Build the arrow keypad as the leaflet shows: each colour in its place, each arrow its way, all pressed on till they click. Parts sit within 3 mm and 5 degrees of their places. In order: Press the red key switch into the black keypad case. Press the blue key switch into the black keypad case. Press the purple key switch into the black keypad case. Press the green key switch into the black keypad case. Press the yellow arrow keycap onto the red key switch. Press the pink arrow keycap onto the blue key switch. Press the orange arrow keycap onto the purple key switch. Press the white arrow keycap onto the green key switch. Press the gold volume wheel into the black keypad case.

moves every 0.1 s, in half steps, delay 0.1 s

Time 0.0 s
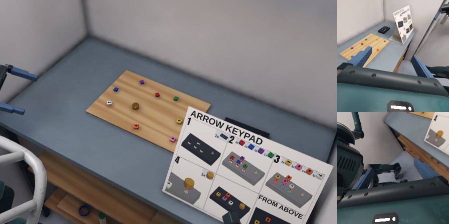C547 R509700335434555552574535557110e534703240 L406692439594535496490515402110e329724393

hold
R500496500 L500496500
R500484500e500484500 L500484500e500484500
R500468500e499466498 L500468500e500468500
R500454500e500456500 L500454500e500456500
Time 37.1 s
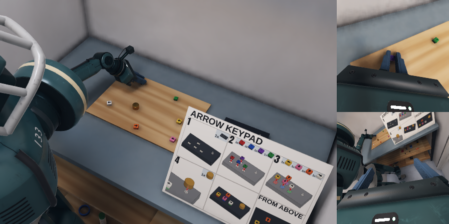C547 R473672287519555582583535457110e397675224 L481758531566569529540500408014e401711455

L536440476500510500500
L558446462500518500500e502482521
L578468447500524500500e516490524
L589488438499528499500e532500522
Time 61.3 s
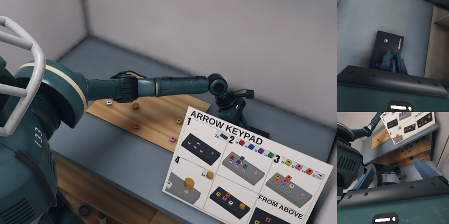C547 R473672287519555582583535457110e397675224 L575751456556577471455500411014e470704461

L503516494
L501512499
L500508500
L500508500
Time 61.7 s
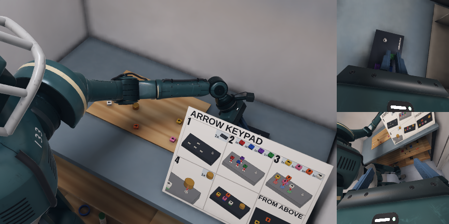C547 R473672287519555582583535457110e397675224 L576754455556577471454500411014e471705459

L500510500
L500512500
L500512500
hold
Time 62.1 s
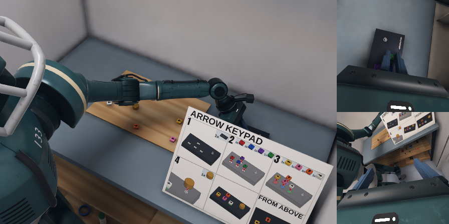C547 R473672287519555582583535457110e397675224 L576755455556577471454500411014e471705459

hold
hold
L497520500
L497532500
L497542500
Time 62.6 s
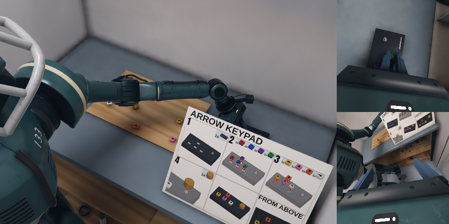C547 R473672286519554582583535457110e397675224 L576756455557577470454500411014e471705458

L497548500
L497550500
L497548500
L497538500
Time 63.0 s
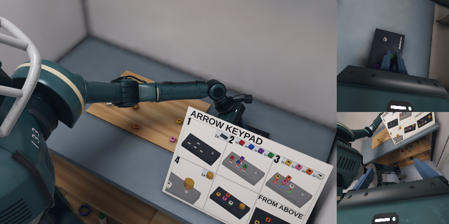C547 R472672286519554582583535457110e397675224 L576756455558575470454500411014e471706457

L497528500
L497516500e500494506
L500508500
L500506500
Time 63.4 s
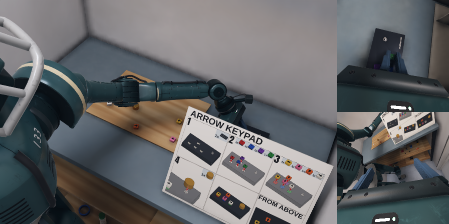C547 R473672286519554582583535457110e397675224 L576756455557576470454500411014e471705458

L500504500
hold
L500504500501500501500
L499504501501500501510
L499504501501500501509
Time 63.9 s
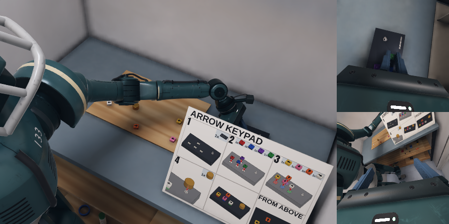C547 R473672287519555582583535457110e397675224 L576756455556577471454500411014e471705459

L499504499
hold
L499502499
L496490502
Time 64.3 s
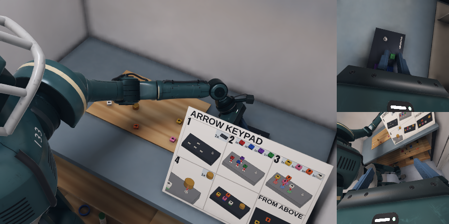C547 R473672287519555582583535457110e397675224 L576756455556578471454500411023e471704459

L490474505
L471456516
L446454526500500497500
L420470532498500496500
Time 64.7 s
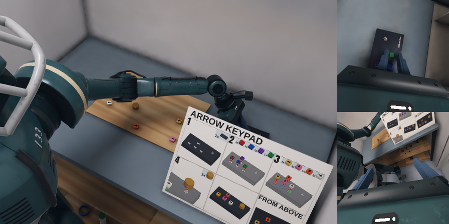C547 R473672287519555582583535457110e397675224 L573751456556578471454500411023e468703463

L408488534
L403498535497502497500
L402498537497502497500
L401500538497500497500
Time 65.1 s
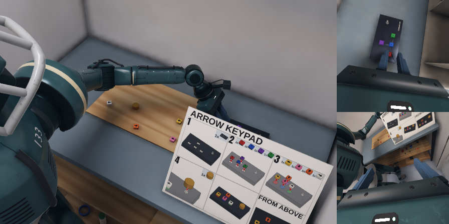C547 R473672287519555582583535457110e397675224 L554747463558576470454500411023e448701472

L401500538497500497500
L401502538497500497500
L398502538497500497500
L401500538498500496500
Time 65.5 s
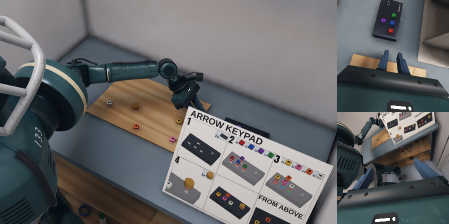C547 R473672287519555582583535457110e397675224 L533747472559574469454500411023e427703472

L403500538498502496500
L417500532e436494483
L436502525499500499500
L458502515
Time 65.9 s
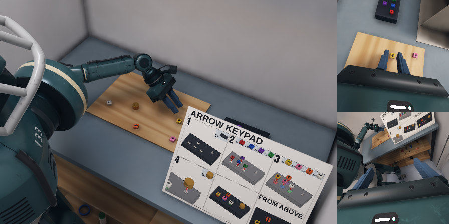C547 R473672287519555582583535457110e397675224 L513747479561573468454500411023e411703468

L478502509
L490500505
hold
hold
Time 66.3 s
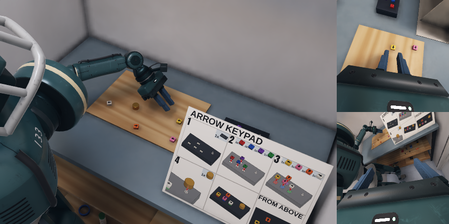C547 R473672287519555582583535457110e397675224 L507747482562572468454500411023e406703466

hold
hold
L508510494500500500508
L519522488500502500500
L533534482
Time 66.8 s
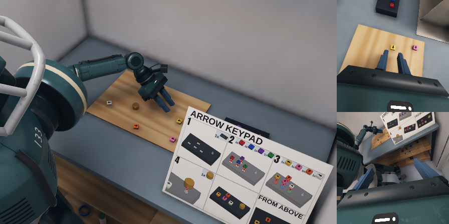C547 R473672287519555582583535457110e397675224 L508748481561572468454500411030e407703466

L540540478500502500500
L535540481
L525534485
L515526490
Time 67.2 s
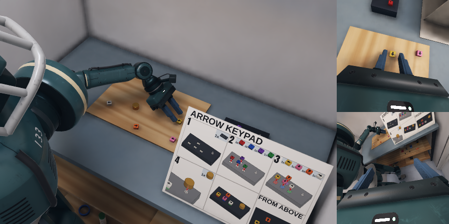C547 R473672287519555582583535457110e397675224 L516756477561572467453500412031e413706466

L508516494
L504508498
L501502499
hold
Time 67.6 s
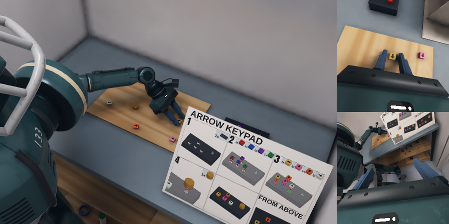C547 R473672287519555582583535457110e397675224 L518759476561572467453500412031e416708465

L500500500
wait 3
L500500500500500500469
hold
hold
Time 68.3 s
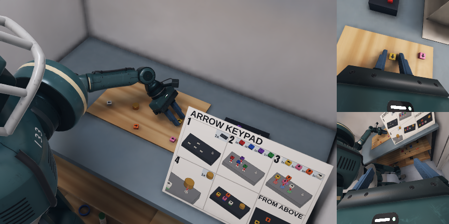C547 R473672287519555582583535457110e397675224 L518759476561572468453500412031e416708465

hold
hold
hold
L500492500
L501478499
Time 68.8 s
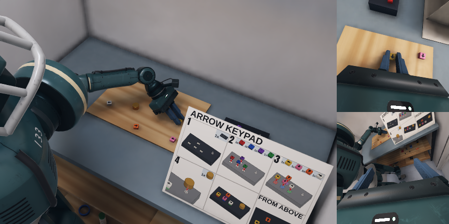C547 R473672287519555582583535457110e397675224 L518759476561572468453500412017e416708465

L514462497
L532446492
L556448484
L579462478e560486524
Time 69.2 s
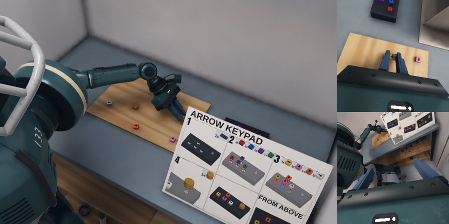C547 R473672287519555582583535457110e397675224 L521752475561572467453500412017e417706468

L591480473500498500500e574488520
L597490473e581492513
L594496473e582496506
L591498473501498499500e583496499
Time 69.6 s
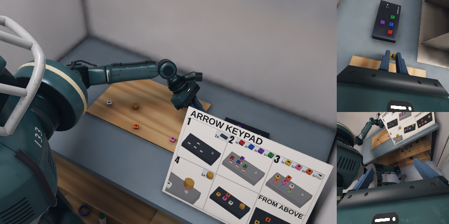C547 R473672287519555582583535457110e397675224 L539747469561572468453500412017e432704472

L579502478e572496494
L563506483
L544508489
L525506494
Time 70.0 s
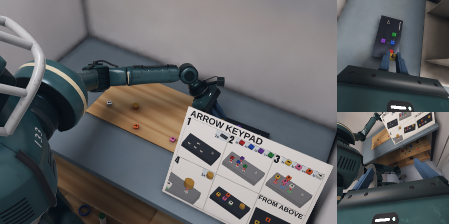C547 R473672287519555582583535457110e397675224 L556747465561572468454500411017e448703471

L513504495
hold
hold
L500500500
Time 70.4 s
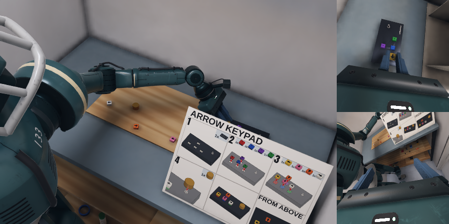C547 R473672287519555582583535457110e397675224 L559748463561572468454501411017e451703470

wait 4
L504510498
L507520496
L507522496
L501518499500498500500
